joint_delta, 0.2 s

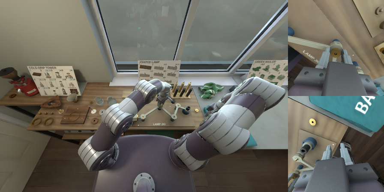R joints 50 18 41 88 -1 33 6, 305 -483 151, -1 0 -100, -83 -56 1, 28. L joints -41 57 16 61 0 47 81, 448 -151 96, 0 1 -100, 63 -77 -1, 38. Torso joints 789. Base. Head 0 54. Camera 15 -3 825, 58 0 -81, 0 -100 0

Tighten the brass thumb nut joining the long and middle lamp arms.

L501502500496504504776500
